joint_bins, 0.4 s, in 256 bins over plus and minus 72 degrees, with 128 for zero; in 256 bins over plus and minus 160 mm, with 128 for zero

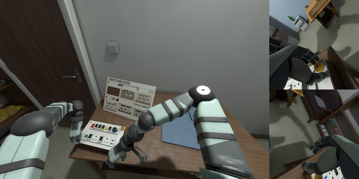R joints 113 29 67 132 31 -4 -82, 301 16 880, -1 0 -100, -12 99 0, 35, tips 13 16 105, 20 63 106, 5 63 105, -8 34 55. L joints 109 0 -15 57 -60 -86 -141, 494 240 845, 0 0 -100, 99 -17 0, 31, tips 13 -18 105, 20 -61 105, 5 -61 106, -9 -34 55. Torso joints 664. Base. Camera 140 -24 1413, 78 -21 -59, -26 -97 0

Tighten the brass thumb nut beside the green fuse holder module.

128 128 128 128 128 128 128 109 128 128 128 128 128 128 128 128 128 128 128 128 131 144 145 133 147 131 147 14 128 123 128 128 134 128 128 132 128 128 128 128 128 128 128 128
